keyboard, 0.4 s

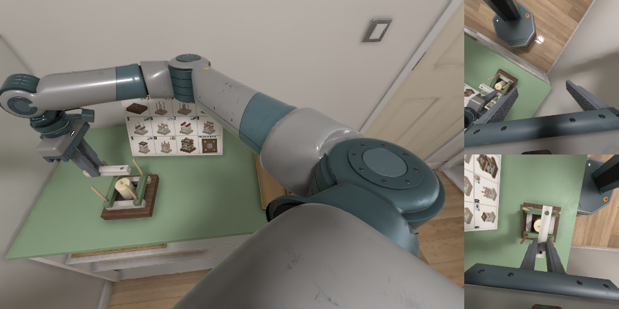R -417 490 344, 2 100 -1, 5 -1 -100, 21. L -564 245 66, 0 100 0, -70 0 -72, 128. Base. Head -46 50. Camera 1485, 0 77 64, 100 0 0

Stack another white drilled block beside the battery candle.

R> a6 s2 q1 x20
